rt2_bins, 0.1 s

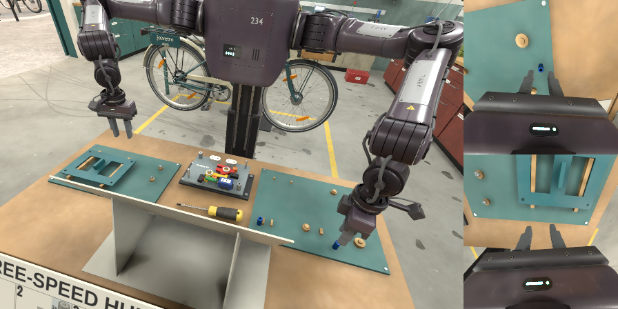R 352 -353 95, 0 0 -100, 17 -99 0, 36. L 515 379 63, 0 -1 -100, 97 -24 0, 29. Base. Camera 908 144 548, -78 -15 -61, -25 97 8

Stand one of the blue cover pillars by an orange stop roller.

0 128 128 128 128 128 128 171 128 128 127 128 128 128 188 128 128 128
